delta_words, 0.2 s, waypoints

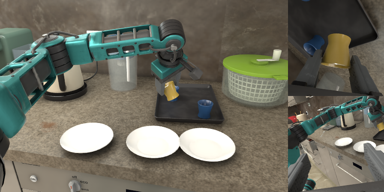R 162 146 127, -63 7 77, 77 4 63, 94. L 71 287 697, 2 85 53, -80 33 -50, 49. Camera 1318, -1 42 91, 100 1 0

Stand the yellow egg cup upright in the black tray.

R right 0 L right 9 down 2 away 18 tipaway 5 cw 3 tipleft 8 close 6
